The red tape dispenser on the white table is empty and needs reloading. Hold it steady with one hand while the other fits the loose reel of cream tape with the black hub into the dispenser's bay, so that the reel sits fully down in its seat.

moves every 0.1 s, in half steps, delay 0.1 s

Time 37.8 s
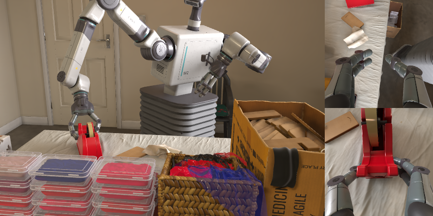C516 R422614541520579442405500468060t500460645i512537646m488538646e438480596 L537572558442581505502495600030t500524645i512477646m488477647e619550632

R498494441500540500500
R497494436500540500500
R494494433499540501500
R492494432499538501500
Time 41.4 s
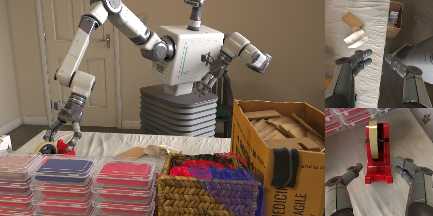C516 R411603490472580448412500547073t500454645i512544646m488544647e441486585 L537572558442581505502495600030t500524645i512477646m488477647e619550633

R485472462
R486478466
R488482473
R492486483
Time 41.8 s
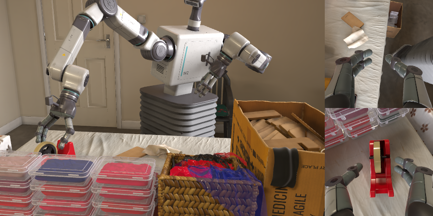C516 R408597482472581449412500548073t500454645i512544646m488544647e436490586 L537572558442581505502495600030t500524645i512477646m488477647e619550633

hold
hold
R500496503
hold
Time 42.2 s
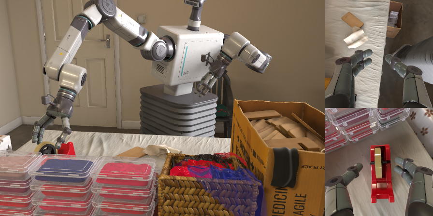C516 R407596479472581449412500548073t500454645i512544646m488544647e435491585 L537572558442581505502495600030t500524645i512477646m488477647e619550633

Rt500506500i500495500m500495500
hold
Ri500495500m500495500
Rt500505500i500495500m500495500
Rt500505500i500495500m500495500
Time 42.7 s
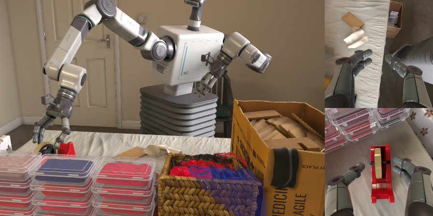C516 R407596479472581449412500548061t500460645i512539646m488539647e435491585 L537572558442581505502495600030t500524645i512477646m488477647e619550633

Ri500495500m500495500
Rt500504500i500495500m500495500
Rt500505500i500495500m500495500
Ri500495500m500495500
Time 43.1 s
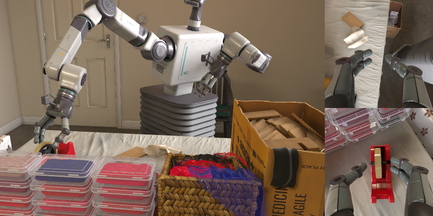C516 R407596479472581449412500548052t500464645i512534646m488534647e435491585 L537572558442581505502495600030t500524645i512477646m488477647e619550633

Rt500504500i500495500m500495500
Rt500504500i500495500m500495500
Rt500504500i500495500m500495500
Rt500504500i500495500m500495500
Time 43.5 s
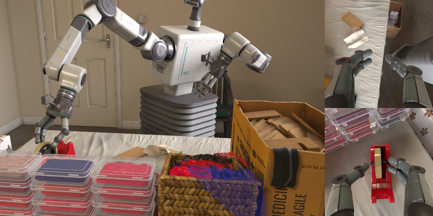C516 R407596479472581449412500548040t500470645i512527646m488527647e435491585 L537572558442581505502495600030t500524645i512477646m488477647e619550633

Rt500504500i500496500m500495500
Rt500504500i500496500m500495500
Rt500504500i500496500m500495500
Rt500504500i500496500m500495500
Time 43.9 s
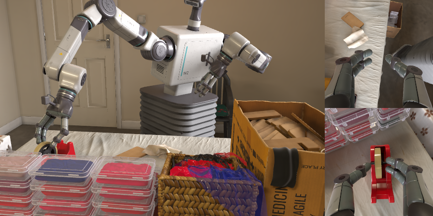C516 R407596479472581448412500548030t500475645i512522646m488522647e435491585 L537572558442581505502495600030t500524645i512477646m488477647e619550633

Rt500504500i500496500m500495500
Rt500504500i500496500m500495500
Rt500504500i500496500m500495500
Rt500504500i500496500m500495500
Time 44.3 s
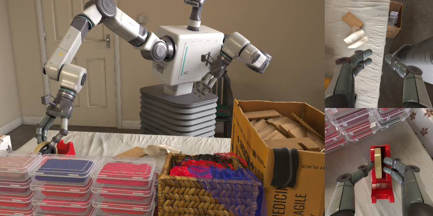C516 R407596479472581448412500548021t500479645i512518646m488517647e435491585 L537572558442581505502495600030t500524645i512477646m488477647e619550633

Rt500504500i500496500m500495500
Rt500504500i500496500m500495500
Rt500499500i500496500m500500499
Ri500496500m500500499
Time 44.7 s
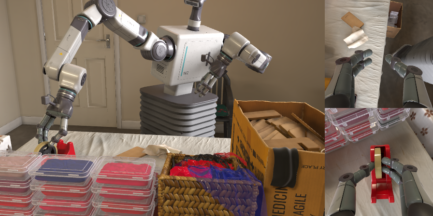C516 R407596479472581449412500548014t500482645i512514647m488513647e435491585 L537572558442581505502495600030t500524645i512477646m488477647e619550633

Rt500502500i500499500m500496499
Rt500510497i500496498m500492498
Rt500515494i500492496m500488496
Rt500516494i500490496m500487495
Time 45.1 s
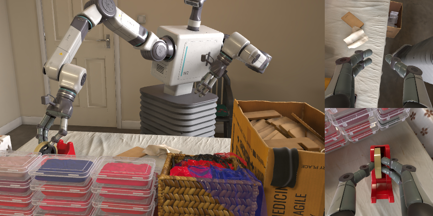C516 R407596479472581449412500548013t500483645i512513646m488513647e435491585 L537572558442581505502495600030t500524645i512477646m488477647e619550633

Ri500490496
Rt500514494
Rm500487495
R499494504
R497494506
R494494506
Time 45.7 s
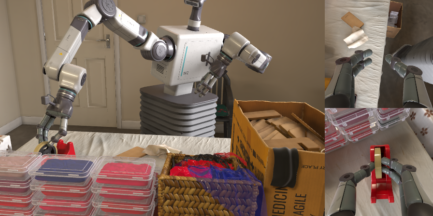C516 R407596479472581449412500548011t500484645i512513646m488512647e435491585 L537572558442581505502495600030t500524645i512477646m488477647e619550633

R493494507
R494496506
R499498504
hold
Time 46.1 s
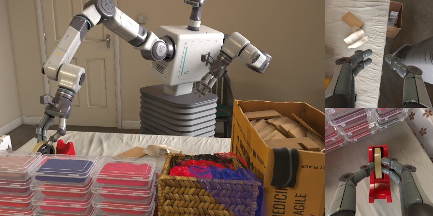C516 R405596480472581448412500548011t500484645i512513646m488512647e434491586 L537572558442581505502495600030t500524645i512477646m488477647e619550633

R500498503
hold
hold
Rt500510496i500493497m500490496
Rt500504499i500497499m500496499
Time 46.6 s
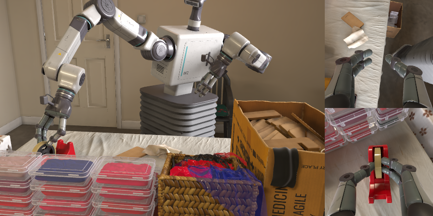C516 R405596480472581448412500548011t500484645i512513646m488512647e434492586 L537572558442581505502495600030t500524645i512477646m488477647e619550633

Rt500499500i500501500m500501500
Rt500499500i500502500
Rt500499500i500502500m500502500
Rt500498500i500503500m500503500
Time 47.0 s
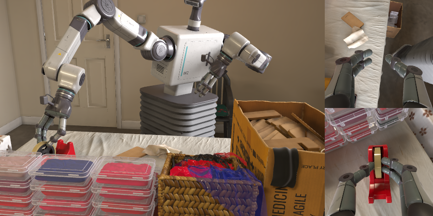C516 R405596480472581449412500548015t500482645i512514646m488514647e434492586 L537572558442581505502495600030t500524645i512477646m488477647e619550633

Rt500494500i500507500m500508500
Rt500491500i500509501m500511500
Rt500494500m500509500
Rt500498500i500505500
